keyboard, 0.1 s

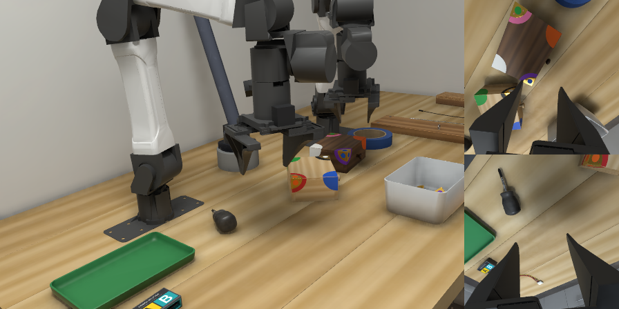R 34 281 752, 0 100 -3, 94 1 34, 75. L 248 288 1021, 6 99 9, 96 -3 -28, 56. Camera 407, -2 33 94, 100 7 0

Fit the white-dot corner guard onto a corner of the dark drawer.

R> a19 f2 s20 e4 l1 L> a17 f5 s9 i1 e8
